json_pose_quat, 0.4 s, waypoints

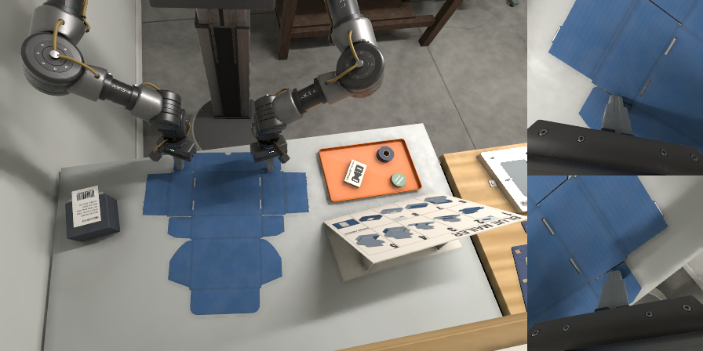R 489 -135 20, 26 -9 -96, -35 -94 -1, 0. L 495 170 20, 26 8 -96, 31 -95 0, 0. Base. Camera 862 101 910, -35 5 -94, 2 100 4
{"right": {"position": [0.489, -0.135, 0.020], "rotation": [0.020, 0.975, -0.178, 0.135], "gripper": 0.000}, "left": {"position": [0.495, 0.170, 0.020], "rotation": [0.019, -0.978, -0.157, -0.134], "gripper": 0.000}, "base": [0.000, 0.000, 0.000]}

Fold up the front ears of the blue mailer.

{"right": {"position": [0.490, -0.181, 0.016], "rotation": [0.043, 0.976, -0.160, 0.139]}, "left": {"position": [0.489, 0.233, 0.018], "rotation": [0.045, -0.975, -0.165, -0.140]}, "base": [0.000, 0.000, 0.001]}
